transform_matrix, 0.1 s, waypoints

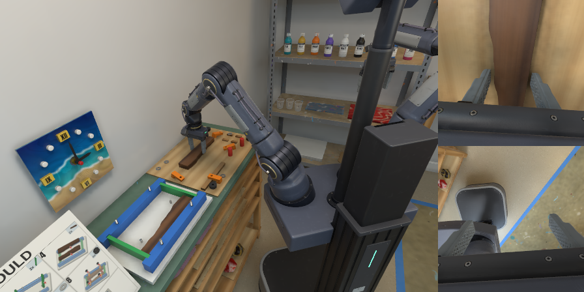R 313 -317 1136, 0 0 -100, 0 -100 0, 110. L 433 456 896, 0 0 -100, 66 75 0, 58. Base. Camera -591 507 1591, 82 -12 -56, -20 -98 -7
right matrix: 1.000 0.000 -0.002 0.313 0.000 -1.000 0.000 -0.317 -0.002 0.000 -1.000 1.136; gripper: 0.110
left matrix: -0.754 0.657 0.000 0.433 0.657 0.754 0.001 0.456 0.001 0.001 -1.000 0.896; gripper: 0.058
base: 0.000 0.000 0.000

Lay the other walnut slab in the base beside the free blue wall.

right matrix: 1.000 0.000 -0.001 0.313 0.000 -1.000 0.000 -0.317 -0.001 0.000 -1.000 1.135
left matrix: -0.753 0.657 0.002 0.434 0.657 0.753 0.002 0.456 0.000 0.003 -1.000 0.892
base: 0.000 0.000 -0.001
